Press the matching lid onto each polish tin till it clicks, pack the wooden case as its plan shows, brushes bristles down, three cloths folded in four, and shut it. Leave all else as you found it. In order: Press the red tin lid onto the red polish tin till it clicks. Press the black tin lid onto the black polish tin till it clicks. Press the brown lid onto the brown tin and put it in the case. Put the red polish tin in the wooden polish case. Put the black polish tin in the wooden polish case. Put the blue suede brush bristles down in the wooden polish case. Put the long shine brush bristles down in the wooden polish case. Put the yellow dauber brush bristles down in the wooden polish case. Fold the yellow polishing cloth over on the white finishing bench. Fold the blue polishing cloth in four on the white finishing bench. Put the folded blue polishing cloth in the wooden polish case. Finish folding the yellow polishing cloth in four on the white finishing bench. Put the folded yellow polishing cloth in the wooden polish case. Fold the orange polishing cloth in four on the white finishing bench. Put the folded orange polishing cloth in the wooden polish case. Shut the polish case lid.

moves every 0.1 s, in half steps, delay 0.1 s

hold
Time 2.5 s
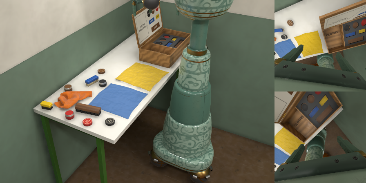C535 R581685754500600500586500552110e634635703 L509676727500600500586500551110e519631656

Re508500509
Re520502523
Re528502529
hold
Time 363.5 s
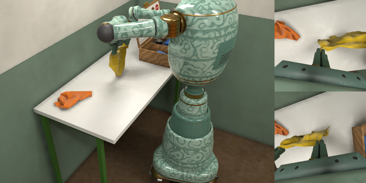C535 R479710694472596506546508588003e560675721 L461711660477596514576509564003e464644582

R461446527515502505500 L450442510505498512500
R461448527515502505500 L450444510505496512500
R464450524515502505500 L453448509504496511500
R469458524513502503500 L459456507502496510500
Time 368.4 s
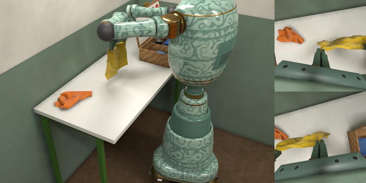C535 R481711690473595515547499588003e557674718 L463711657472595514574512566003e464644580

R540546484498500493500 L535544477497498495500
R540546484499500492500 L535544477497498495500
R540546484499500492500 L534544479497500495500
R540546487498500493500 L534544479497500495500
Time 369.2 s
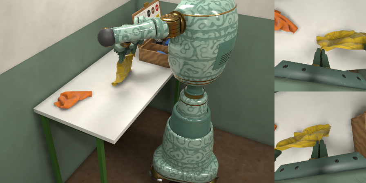C535 R495727683479597512547499588003e564685719 L477727649479597510575509565003e465652579

R540546484498500493500 L537544479495498496500
R541546485497500492500 L537544479497500495500e502516507
R541544485497500492500 L535542477497500495500
R540544484499500492500 L535544477497498495500
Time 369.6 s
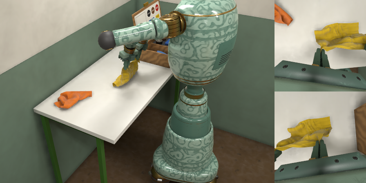C535 R503737678484598509547499588003e568690718 L485737645483598508576507565003e465655580

R540546484499500492500 L535544477497498495500
R540546484498500493500 L535544477497498495500
R541546483498500493500 L535544477497500495500
R541546483498500493500 L535544477495498496500
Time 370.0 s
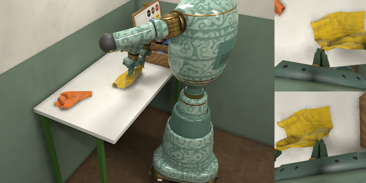C535 R509745675487599508547499588003e572695717 L492745642487599506576506565003e466661581

R541546483498500493500 L536544476495498496500
R540544484498500493500 L535542477497498495500
R541546485499500492500 L537542479497500495500
R543544484499500492500 L538542477497500495500
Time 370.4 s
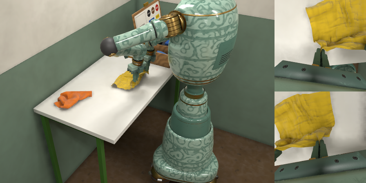C535 R517753671491599506547499588003e576700716 L499753638491599504576505565003e467667583

R544542482497500492500 L539542476497498495500
R545540481497500492500 L541538474495498493500
R545536481498500490500 L541534474495500493500
R545532481498500490500 L539532476495500493500e506522508
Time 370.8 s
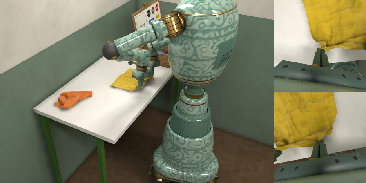C535 R525761667496600503547499588003e580704714 L507761633495600502576503565003e469673584

R540528484497500492500 L534526479495498493500e505518510
R530522489498500493500 L524518484
R521514494 L516512487
L509508492498500499500
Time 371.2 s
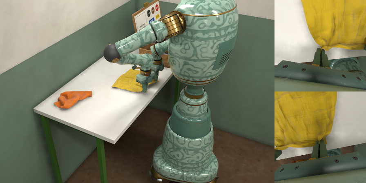C535 R531766663500600501547499588003e583706713 L513766630499600500576501565003e470676585

R509504502
L500500497
hold
hold
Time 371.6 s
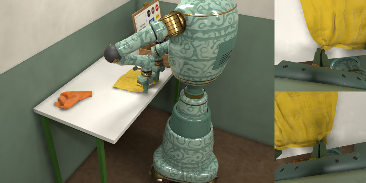C535 R532766663500600501547499588003e583706713 L514766630499600499576501565003e470676585

R503508500 L503502500500500500500
R501514498498498499500 L506502500501500498500
hold
L503500500
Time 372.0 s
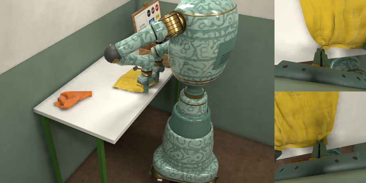C535 R532768663500600500547500589003e583707713 L515766630500600500577500564002e470676585

hold
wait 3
R504504501
hold
R504506501
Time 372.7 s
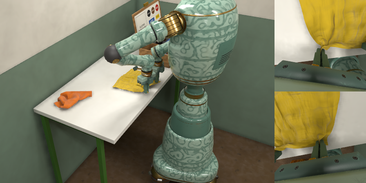C535 R532768663500600500547500589003e584707713 L515766630500600500577500564002e470676585

hold
R504506501
hold
hold
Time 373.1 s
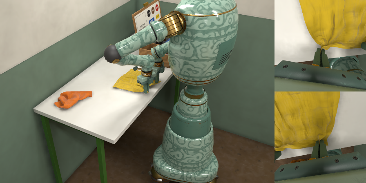C535 R532769663500600500547500588003e584707713 L515766630500600500577500564002e470676585

hold
R505502504500502500510
R505502507
R508502509500500497510
R508502509
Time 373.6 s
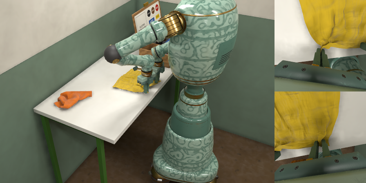C535 R532769664500600500547500588021e584707714 L515766630500600500576500564002e470676585

R508502509500500500509
R508502509
R508502509500500500509
R507502511
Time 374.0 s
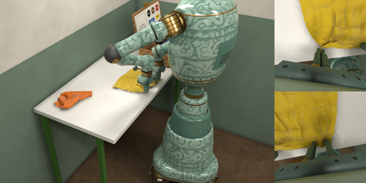C535 R533769666500600500547500588039e586707715 L515766630500600500576500565002e470676585

R505502510500500500509
R507502511
R506502508
hold
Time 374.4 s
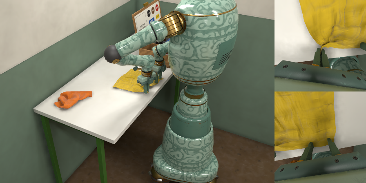C535 R534769668500600500547500588048e587707717 L515766630500600500576500565002e470676585

hold
hold
L500500500500500500527
hold
hold
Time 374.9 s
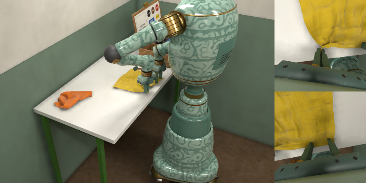C535 R535769668500600500547500588048e587707717 L515767630500600500576500564029e470676585

hold
hold
hold
R500494500500498500497 L501492498
R499482502500494500500 L501484496500502500509
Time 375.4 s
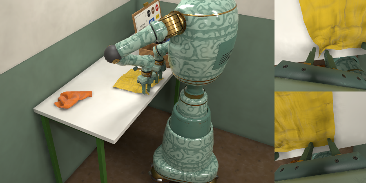C535 R535769668500600500547500588046e587707717 L515766630500600500576500564029e470676585

R496464505500490500500 L500470494500506500500
R493452505500486500500 L497462492500510500500
R488456508498478499500 L493464496500516500500
R485468511500470500500 L487474502500522500500
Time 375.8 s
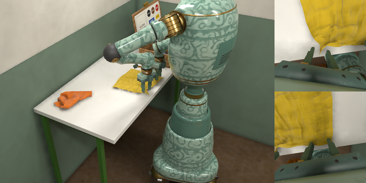C535 R533760669500600500537500593045e584704720 L514759629500600500581500559038e469672582

R482480511500464500500 L485484508500526500500
R484488510500462500500 L484490510500528500503
R484492510500462500500 L484494510500530500500
R482494511500462500500 L481496510500530500500e494484510
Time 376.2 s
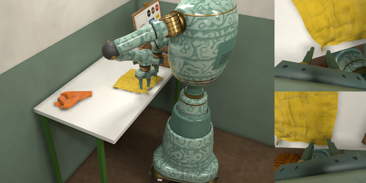C535 R530757671500600500515500599045e582701722 L511757630500600500590500544041e468668582

R480496512500464500500 L481496513499528502500e491484513
R480496512500464500500 L480494514499528502500e492486509
R481496513500464500500 L481494513500528500500e495486506
R482494511500462500500 L480494512500528500500e495484506
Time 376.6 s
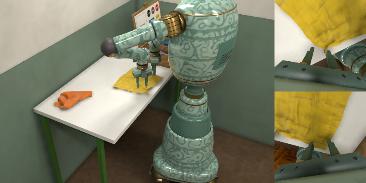C535 R526757674501600500488500599045e579698722 L507756633500600500597500524041e466665584

R481494513499462502500 L482496511500528500500
R480494512499462502500 L481496513500528500500
R481496513500462500500 L481494513500528500500
R481494510500462500500 L480494512500530500503
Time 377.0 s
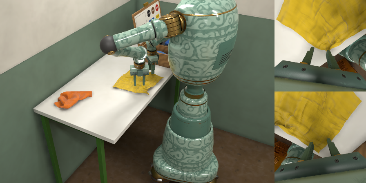C535 R521755676501600500458500591045e577696722 L502755636500600500600500501041e465663586

R480494512500464500500 L480494512500530500500
R481494513500464500500 L481494513500528500500
R481496513500462500500 L481494513502528501500
R480496512499462502500 L481496513502528501500
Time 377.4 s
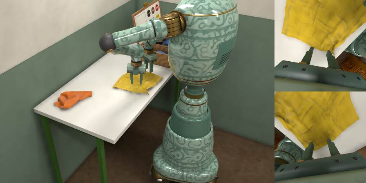C535 R517754679501600500435500576045e575694722 L498754638500600500598500480044e465660587

R480494512500462503500 L480494512500528500500
R482494511502464501500 L482494511500528500500
R482496511500466500500 L482496511500526500500
R485496508500470500500 L485496508500522500500
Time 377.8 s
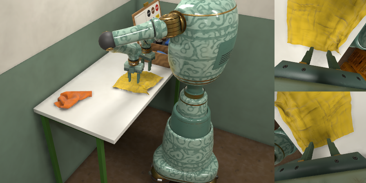C535 R513754681500600501419500559045e573692722 L495753640500600500593500463044e464659588

R489496507500480500500 L489496507500516500500
R495498503500488500500 L493498505499510502500
hold
R500498500
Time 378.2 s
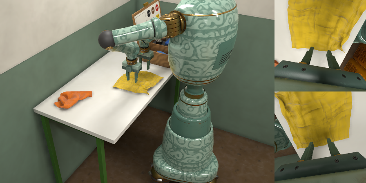C535 R511753682501600500412500547045e572692721 L492753642500600500588500453044e464658589

hold
hold
R502506501500498500500 L501506498
R502516501 L503514500
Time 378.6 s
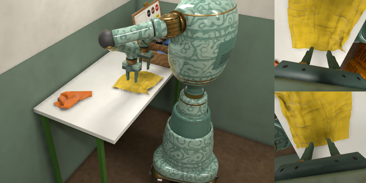C535 R511753682501600500412500547045e572692721 L492753642500600500588500453044e464658589

R503530503499498502500 L503530500500498500500
R503540505500496503500 L503542500502496501500
R505548507 L503550500503494500500
R503546505500496500500 L503548500e504524517
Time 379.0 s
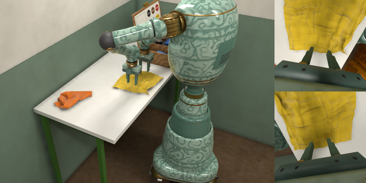C535 R512761683500600500411500545045e574695720 L493761642500600500590500455044e465663591

R503534503499496502500 L501536498500498500500e503518515
R503522503499496502500 L501522498500498500500
L503508500
hold
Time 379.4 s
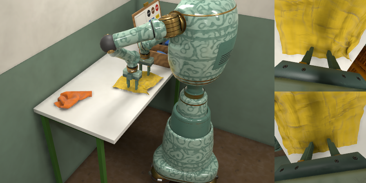C535 R512767684499600500410500543045e575697719 L493767642500600501590500457044e465666593

R500500500
R500500500
L500500500
R501502498 L500502500
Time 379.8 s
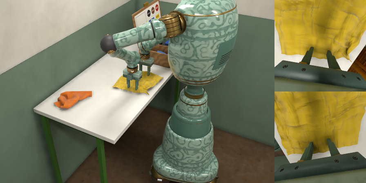C535 R512767684499600500410500543045e575697719 L493767642500600501590500457044e465666593

R500504500 L500504500
R500506500 L500504500
R500506500 L501504498
R501508498 L501506498
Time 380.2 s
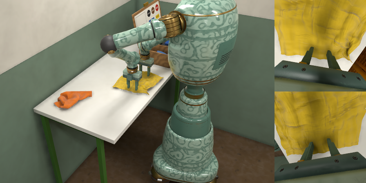C535 R512768684499600500410500543045e575697718 L493768642500600501590500457044e465667593

R501506498 L501506498
R500506500 L500506500
R502506501500500500497 L500504500
R502508501500500500496 L500506500
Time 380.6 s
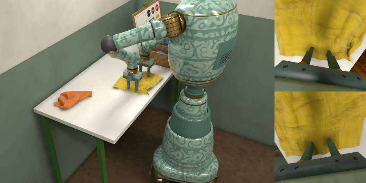C535 R512769684499600500410499543045e575697718 L493769642500600501590500457044e466667593

R502506501
R502506501501500498503
hold
hold
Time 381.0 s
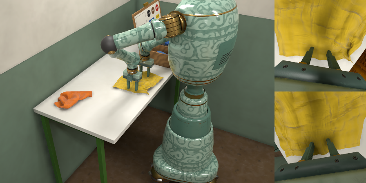C535 R512769684500600500409500542044e574697717 L493769642500600500590500457044e466667593

hold
hold
R502506501500500500494 L500504500500500500494
hold
hold
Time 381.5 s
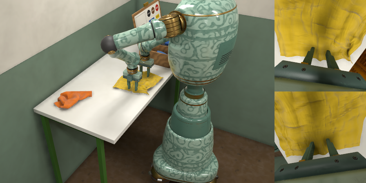C535 R512769684499600500409499542038e574698717 L493769642501600500590500457039e466667594

hold
R502506501500500500497 L500506500502500501496
hold
L500504500
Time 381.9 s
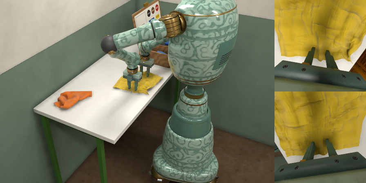C535 R512769684499600500409499542035e575698717 L493769642500600500590500457035e466667593

hold
R500506503500502500495 L500504500500500500496
hold
hold
hold
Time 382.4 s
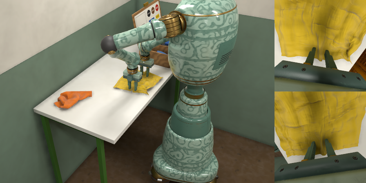C535 R512769684499600500410499543030e575698717 L493769642500600500590500457031e466667594

R502504501500500500497 L500506500500500500496
hold
R502506501
L497504500
R500506503500500500495 L497504500502500501496
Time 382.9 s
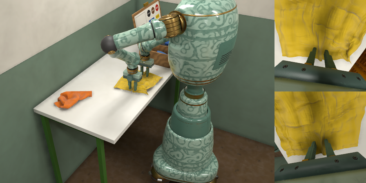C535 R512769684499600500410499543028e575698718 L493769642500600500590500457027e466667594

hold
L500506500
hold
R502506501501500498496 L500504500500500500496
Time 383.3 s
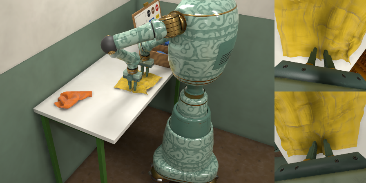C535 R512769684499600500410499543019e575698718 L493769642500600500590500457019e466667593

hold
R502506501500500500500
hold
R502506501500500500496 L500506500500500500495
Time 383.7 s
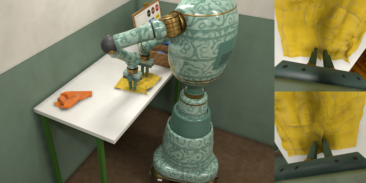C535 R512769684499600500410499543016e575698717 L493769642500600500590500457015e466667594

hold
hold
L498504499
R502506501500500500495 L498504499500500500496
hold
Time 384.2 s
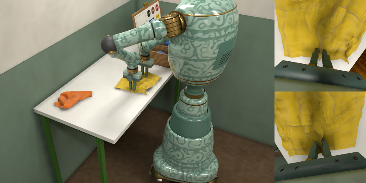C535 R512769684499600500410499543012e575698717 L493769642500600500590500457011e466667594

hold
hold
R502506501500500500494 L500506500502500501494
R502508501500500500494 L500506500502500501494
R502506501
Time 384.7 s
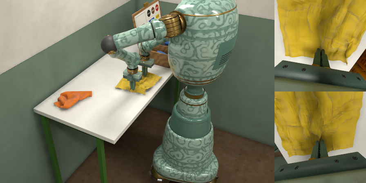C535 R512769684499600500409499542004e575698718 L493769642500600501590500457002e466667593

L500504500
hold
hold
L500506500
hold
hold
L500504500
R502508501
hold
R502506501
L500506500
hold
hold
L500504500
hold
hold
hold
L500506500
hold
hold
L500504500
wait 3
L500506500
hold
R502508501
L500504500
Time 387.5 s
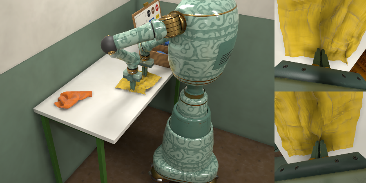C535 R512769684499600500409499542004e575698717 L493769642500600501590500457002e466667593

R502506501
hold
hold
L500506500
hold
hold
L500504500
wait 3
L500506500
hold
hold
R502508501 L500504500
hold
R502506501
hold
L500506500
hold
hold
L500504500
hold
hold
R503500503 L500498500
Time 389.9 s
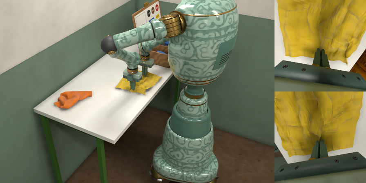C535 R512769684499600500409499542004e575698718 L493769642500600501590500457002e466667593

R503490503 L498488499
R502472504500502497495 L498472499
R500454503 L500456497
R502444501 L500444497498500499500
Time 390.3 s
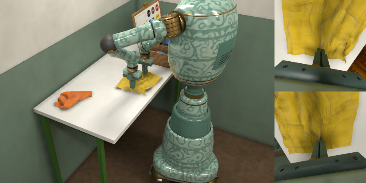C535 R512764684500600500410500543002e574696720 L493764641500600501590501457002e465664591

R503436503 L500436497
R504434501500504500500 L496434499498502499500
R506434500501508498500 L494434500500506500500
R508434497500512497500 L492434503500512500500
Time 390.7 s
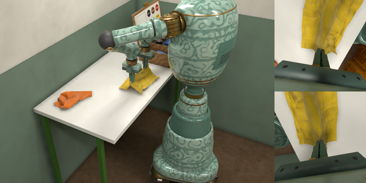C535 R513750684500600500411500546002e573691725 L492750641500600500589500455002e464656586

R512436495500514497500 L490436505500516500500
R515440492500518500500 L488440508499518502500
R516446487500520500500 L482448511499520502500
R514460483500526500500 L480462512498524499500e499472502
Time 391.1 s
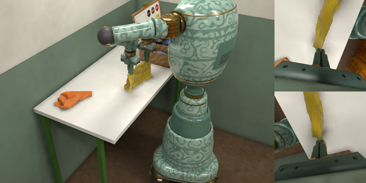C535 R516738683500600500417500556002e571685729 L489738643500600500583500444002e464649584

R513474482500530497500 L478474513498530499500
R513484482498532499500 L477482515500534500500
R514486480500534500500 L476486516500534500500
R514488478500534500500 L477488517500532500500
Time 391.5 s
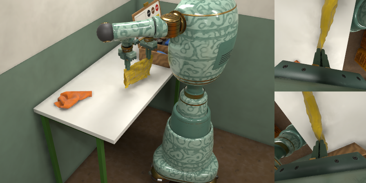C535 R519733679500600500432500574002e570681730 L484733646501600500568499427002e463646584

R512490476500534500500 L479490519500532500500
R511494475500534500500 L479494522500534503500
R509496474500534500500e491498489 L480496520500534503500
R508498472498534499500e490500487 L483498520500534500500
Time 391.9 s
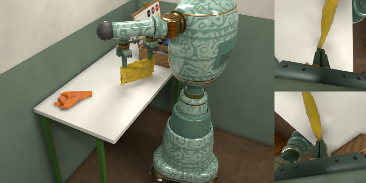C535 R521732674500600500452500588002e568679729 L480732650500600500548500412002e463645587

R506498471498534499500e488498487 L482498521500532500500
R506498471500532500500e486496485 L485498524500532500500
R505498473500532500500 L486498522500534500500
R502498470500534500500 L488500524500534500500
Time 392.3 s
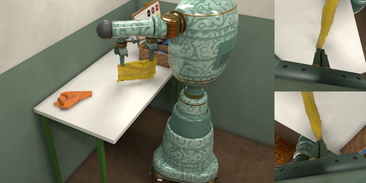C535 R522732668500600499478501597002e565679727 L476732655500600499523499403002e462646591

R500500469500534500500 L489500522502532501500
R498500469500534500500 L490500523502532501500
R495500469500534500500 L490500523500534500500
R495500469500534500500 L492500525500534500500
